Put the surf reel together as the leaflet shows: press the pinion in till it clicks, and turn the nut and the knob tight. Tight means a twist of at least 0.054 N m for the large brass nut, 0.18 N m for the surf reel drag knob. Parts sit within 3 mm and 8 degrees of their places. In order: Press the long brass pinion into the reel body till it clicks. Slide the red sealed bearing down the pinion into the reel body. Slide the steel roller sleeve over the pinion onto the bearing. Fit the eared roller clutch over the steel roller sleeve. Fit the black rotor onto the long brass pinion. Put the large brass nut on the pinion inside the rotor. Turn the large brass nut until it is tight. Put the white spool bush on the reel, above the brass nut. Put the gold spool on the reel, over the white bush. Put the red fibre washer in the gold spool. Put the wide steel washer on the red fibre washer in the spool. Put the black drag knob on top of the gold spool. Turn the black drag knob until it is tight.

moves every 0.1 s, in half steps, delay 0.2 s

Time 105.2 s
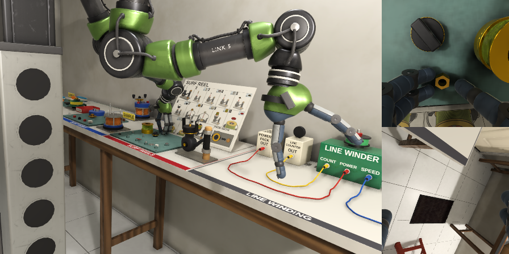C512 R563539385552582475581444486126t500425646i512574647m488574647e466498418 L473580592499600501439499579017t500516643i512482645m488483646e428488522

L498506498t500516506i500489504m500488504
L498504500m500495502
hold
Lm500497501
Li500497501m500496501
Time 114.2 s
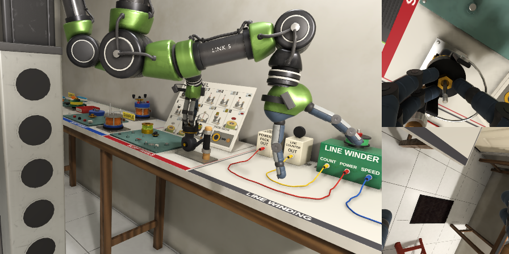C512 R563539385552582475581444486126t500425646i512574647m488574647e466498418 L504554526496600502532500595016t500518646i512484647m488487647e415497494

hold
L496502500
L496506500500500498500
L496512500
L498514500498500496500
L498520500m500499500
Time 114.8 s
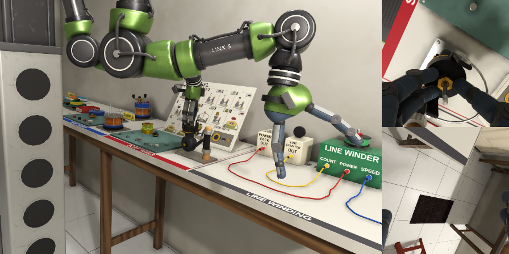C512 R563539385552582475581444486126t500425646i512574647m488574647e466498418 L504555526497600502532499595016t500519646i512483647m488486647e415497494

L496524502
L496528502498500498500t500502500
L496532504496500498500i500497501m500497501
L496532504496500498500t500503500i500496502m500496502
Lm500495503
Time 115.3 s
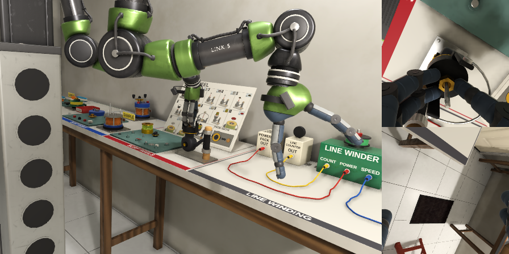C512 R563539384552582476581443486126t500425646i512574647m488574647e466498418 L505556526499600502532499595013t500517645i512486645m488489645e415497494

Li500495504
Lt500498500i500497502m500498502
Lt500492498i500502501m500502500
Lt500487495i500506499m500507498
Lt500489496i500505500m500505499
L494514501t500495498i500501501m500500501
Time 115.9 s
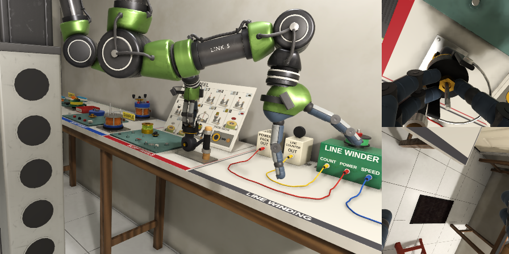C512 R563539384553582476581443486126t500425646i512574647m488574647e466498418 L505556526501600501532499595011t500516644i512487644m488490644e414497494

L494496501
L496468502t500496499m500498501
L496438502i500500501
L496418500t500497500
L494420495t500506503i500496502m500493502
